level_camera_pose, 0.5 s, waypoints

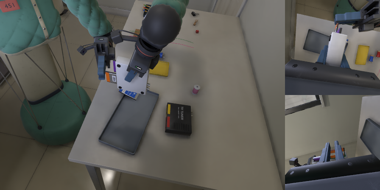R -99 478 461, 8 8 -99, 2 100 8, 14. L -2 440 433, -31 94 16, 24 -8 97, 28. Camera 686, 6 78 62, 100 -8 0
R475620365508508401502600508014 L500610358469594516524492597028

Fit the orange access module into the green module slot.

R484619363508507401503600508014 L500610358469594516524492597014
